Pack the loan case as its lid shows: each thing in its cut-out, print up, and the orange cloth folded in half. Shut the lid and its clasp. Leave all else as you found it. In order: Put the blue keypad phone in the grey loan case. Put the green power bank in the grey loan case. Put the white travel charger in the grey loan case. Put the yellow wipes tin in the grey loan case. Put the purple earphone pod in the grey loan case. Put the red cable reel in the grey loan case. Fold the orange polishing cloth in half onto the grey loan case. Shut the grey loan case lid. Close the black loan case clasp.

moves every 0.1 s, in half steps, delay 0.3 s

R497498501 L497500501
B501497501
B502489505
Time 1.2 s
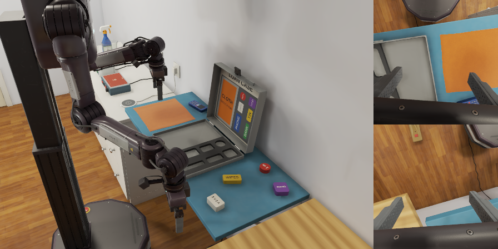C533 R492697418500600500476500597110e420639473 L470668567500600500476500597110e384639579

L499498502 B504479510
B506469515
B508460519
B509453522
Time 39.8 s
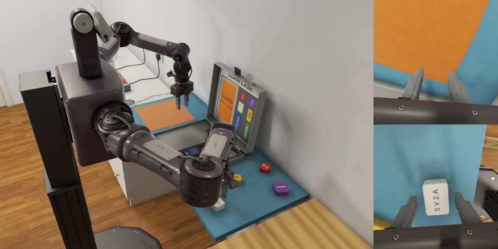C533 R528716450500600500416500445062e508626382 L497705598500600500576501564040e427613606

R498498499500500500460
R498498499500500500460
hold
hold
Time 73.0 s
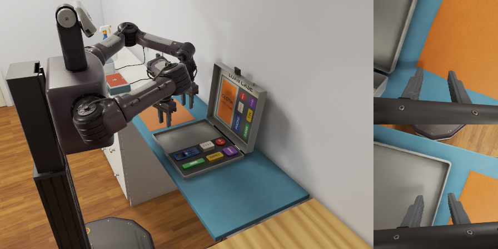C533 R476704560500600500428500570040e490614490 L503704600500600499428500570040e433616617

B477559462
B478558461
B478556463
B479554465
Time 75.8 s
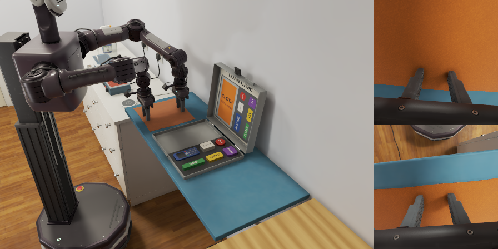C533 R451720597500600500456500590040e440623529 L494720618500600500457500590040e437624657

hold
R498504499500500500490 L498502499500500500490
R499504497500500500490 L498502499500500500490
R499504497500500500490 L498502499500500500490
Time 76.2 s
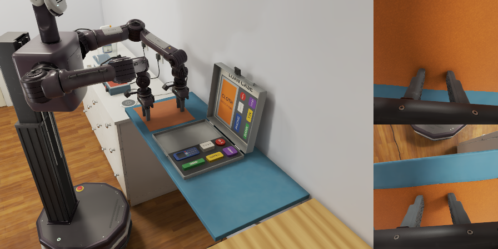C533 R451720597500600500456500590038e440623529 L494720618500600500456500590030e437624656

R498504496500500500490
R498504496500500500490 L497502498500500500490
R497504498500500500494 L497502498500500500490
R497504498500500500495 L497502498500500500490
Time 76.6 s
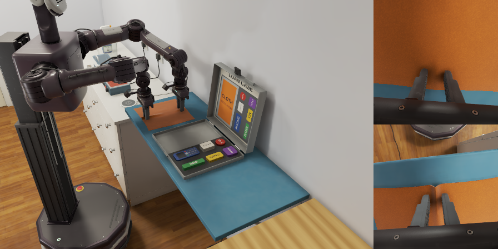C533 R451720597500600500456500590019e440623529 L494720618500600500456500590021e437624656

hold
hold
L498502499500500500494
L498502499500500500494
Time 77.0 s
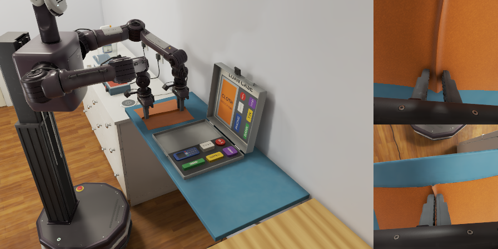C533 R451720597500600500456500590002e440623529 L494720618500600500456500590020e437624657

hold
hold
hold
hold
R498504496
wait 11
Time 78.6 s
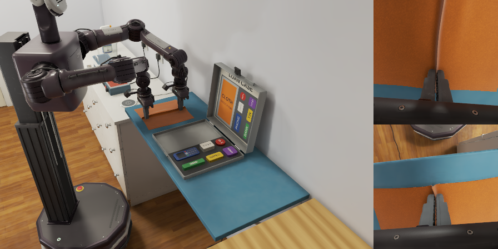C533 R451720597500600500456500590002e440623529 L494720618500600500456500590002e437624657

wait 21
R498492496 L497492498
R498478496 L497478498
R499456497e498470496 L498454499e498476499
R497436498 L497434498e497464498
R495424497 L496424499
R497422498 L497422498e496462495
R498424499e487444498 L499422497e495446487
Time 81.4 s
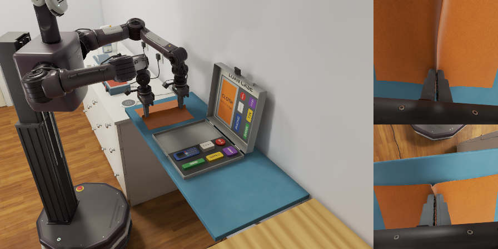C533 R451715597500600500456500590002e440619528 L495715618500600500456500590002e436621657

R498430499e483442500 L498428499e492442483
R497444498e487462501 L497444498e495460487
R497462498e490472500 L497462498
R499482497e493482503 L498482499
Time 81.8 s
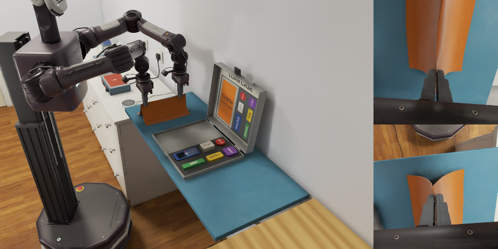C533 R451698597500600500456500590002e438609526 L494698618500600500456500590002e434611657

L498494499
R498500499
hold
hold
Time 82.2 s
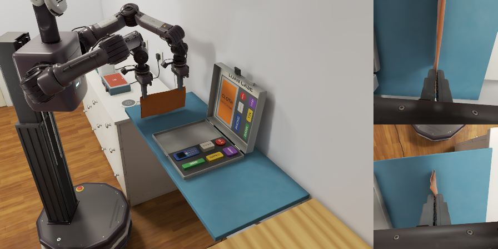C533 R451689597500600500456500590002e436601526 L494689618500600500456500590002e432604656

hold
hold
R498500499
hold
